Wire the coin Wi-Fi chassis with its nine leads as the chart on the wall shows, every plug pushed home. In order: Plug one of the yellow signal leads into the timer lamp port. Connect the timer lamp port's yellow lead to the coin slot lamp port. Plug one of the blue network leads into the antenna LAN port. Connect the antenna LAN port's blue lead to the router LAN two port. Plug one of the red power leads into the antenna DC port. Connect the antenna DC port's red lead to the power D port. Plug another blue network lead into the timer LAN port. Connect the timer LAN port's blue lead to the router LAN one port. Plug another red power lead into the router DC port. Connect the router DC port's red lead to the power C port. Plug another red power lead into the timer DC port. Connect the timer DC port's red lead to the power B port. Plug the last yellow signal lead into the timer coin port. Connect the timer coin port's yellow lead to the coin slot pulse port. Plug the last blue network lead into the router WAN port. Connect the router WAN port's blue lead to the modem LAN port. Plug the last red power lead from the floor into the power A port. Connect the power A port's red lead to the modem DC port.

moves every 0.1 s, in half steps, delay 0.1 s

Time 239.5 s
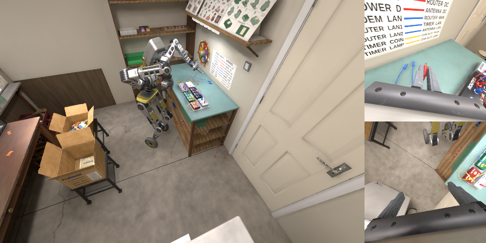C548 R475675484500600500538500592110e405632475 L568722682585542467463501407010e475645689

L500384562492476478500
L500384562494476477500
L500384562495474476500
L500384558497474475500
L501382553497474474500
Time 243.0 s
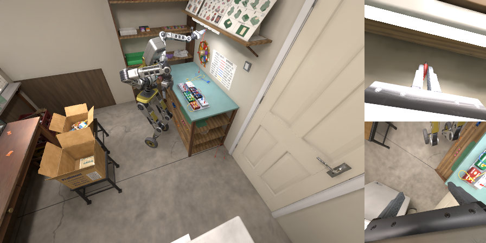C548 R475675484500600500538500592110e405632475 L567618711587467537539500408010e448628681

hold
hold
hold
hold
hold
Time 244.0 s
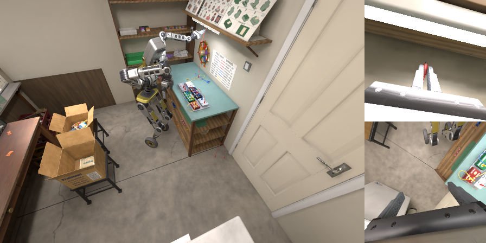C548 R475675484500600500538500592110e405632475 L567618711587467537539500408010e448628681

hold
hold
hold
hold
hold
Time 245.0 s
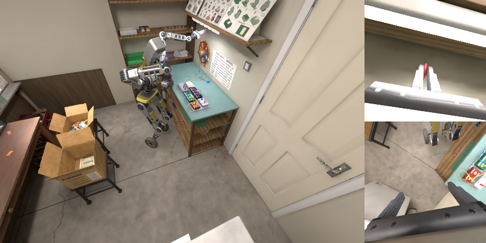C548 R475675484500600500538500592110e405632475 L567618711587467537539500408010e448628681

hold
hold
hold
hold
hold
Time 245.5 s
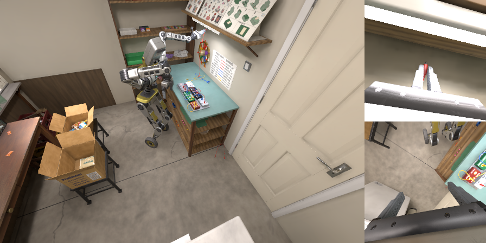C548 R475675484500600500538500592110e405632475 L567618711587467537539500408010e448628681

hold
hold
hold
hold
hold
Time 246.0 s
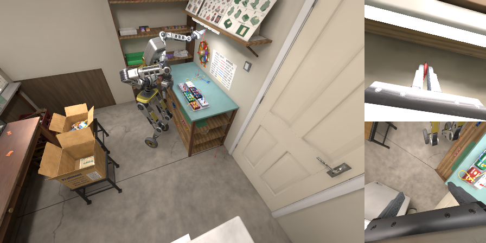C548 R475675484500600500538500592110e405632475 L567618711587467537539500408010e448628681

hold
hold
hold
hold
hold
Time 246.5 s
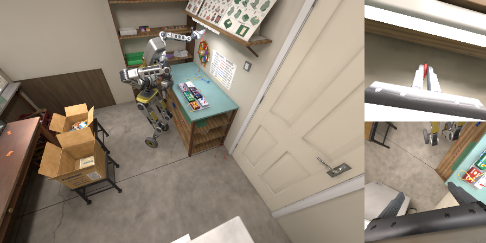C548 R475675484500600500538500592110e405632475 L567618711587467537539500408010e448628681

hold
hold
hold
hold
hold
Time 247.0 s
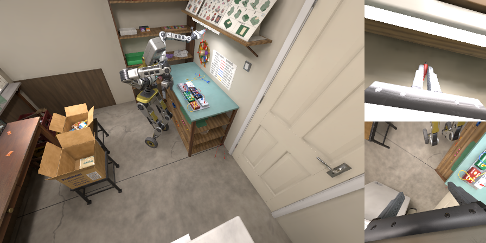C548 R475675484500600500538500592110e405632475 L567618711587467537539500408010e448628681

hold
hold
hold
hold
hold
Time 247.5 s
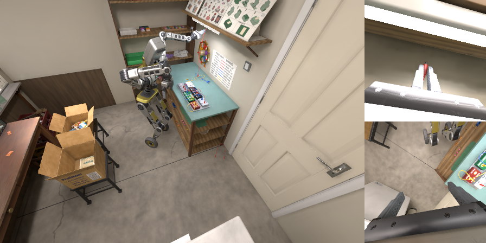C548 R475675484500600500538500592110e405632475 L567618711587467537539500408010e448628681

hold
hold
hold
hold
hold
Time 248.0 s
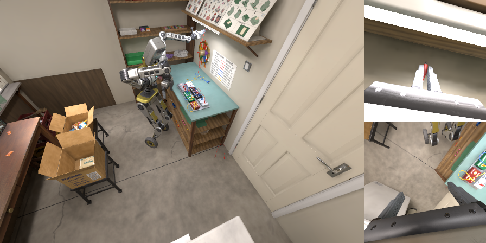C548 R475675484500600500538500592110e405632475 L567618711587467537539500408010e448628681

hold
hold
hold
hold
hold
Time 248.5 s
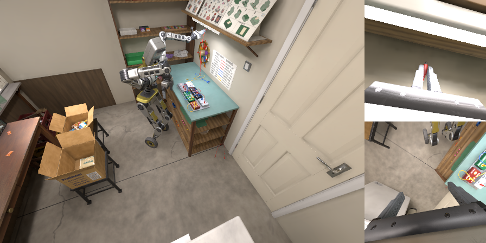C548 R475675484500600500538500592110e405632475 L567618711587467537539500408010e448628681

hold
hold
hold
hold
hold
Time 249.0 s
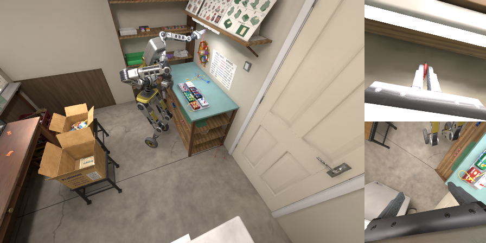C548 R475675484500600500538500592110e405632475 L567618711587467537539500408010e448628681

hold
hold
hold
hold
hold
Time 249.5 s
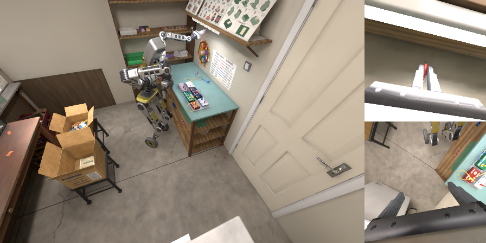C548 R475675484500600500538500592110e405632475 L567618711587467537539500408010e448628681

hold
hold
hold
hold
hold
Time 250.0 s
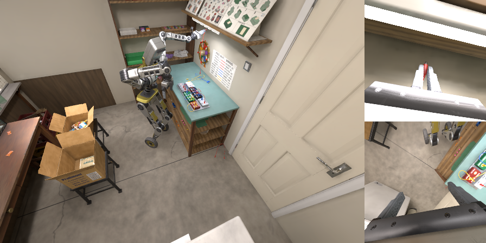C548 R475675484500600500538500592110e405632475 L567618711587467537539500408010e448628681

hold
hold
hold
hold
hold
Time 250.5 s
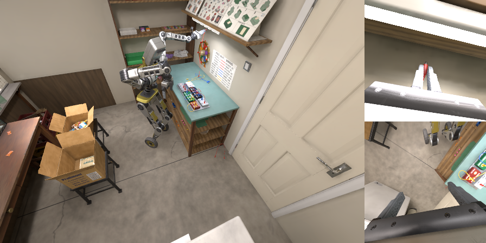C548 R475675484500600500538500592110e405632475 L567618711587467537539500408010e448628681

hold
hold
hold
hold
hold
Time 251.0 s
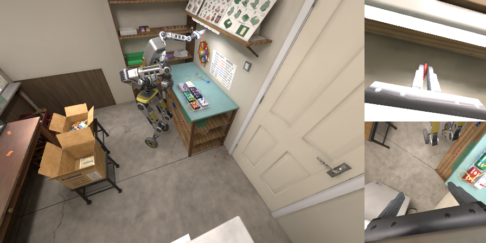C548 R475675484500600500538500592110e405632475 L567618711587467537539500408010e448628681

hold
hold
hold
hold
hold
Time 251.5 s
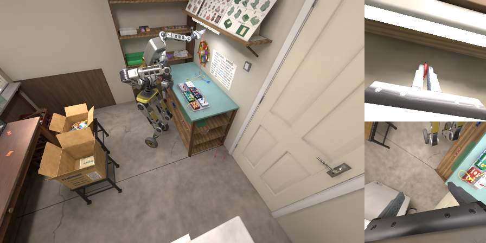C548 R475675484500600500538500592110e405632475 L567618711587467537539500408010e448628681

hold
hold
hold
hold
hold
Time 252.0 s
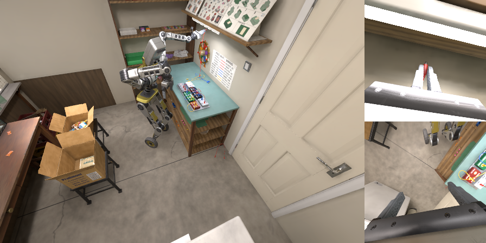C548 R475675484500600500538500592110e405632475 L567618711587467537539500408010e448628681

hold
hold
hold
hold
hold
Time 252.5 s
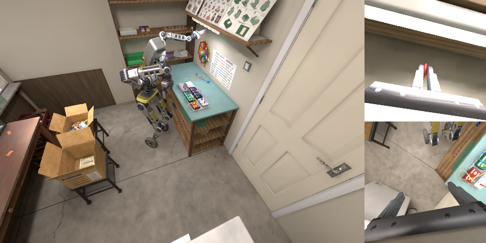C548 R475675484500600500538500592110e405632475 L567618711587467537539500408010e448628681

hold
hold
hold
hold
hold
